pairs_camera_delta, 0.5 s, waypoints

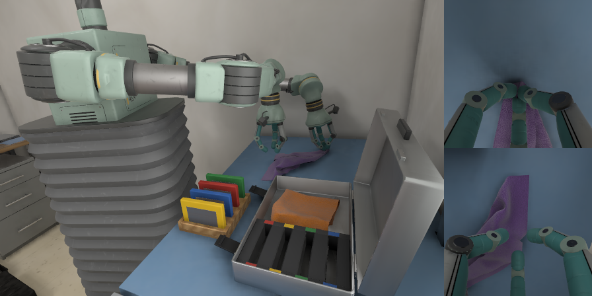R 169 -3 853, 10 93 35, -57 -23 79, 27, tips 0 -22 146, 19 11 146, -19 11 147. L 395 -7 972, 32 92 24, 73 -8 -68, 0, tips 0 7 146, 9 -4 147, -6 -2 147. Base. Camera 1204, -11 -93 -35

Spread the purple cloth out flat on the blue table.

R: position x=+34 y=-1 z=+52 rotation rx=-1.5 ry=-13.8 rz=-5.6 thumb thumb_x=+0 thumb_y=+0 thumb_z=+0 index index_x=+0 index_y=+0 index_z=+0 middle middle_x=+0 middle_y=+1 middle_z=-1 | L: position x=+0 y=+0 z=+0 grip=-1 thumb thumb_x=+0 thumb_y=-10 thumb_z=-6 index index_x=-14 index_y=+7 index_z=-8 middle middle_x=+15 middle_y=+7 middle_z=-10 | base forward=+0 left=+0 turn_left=+0.0
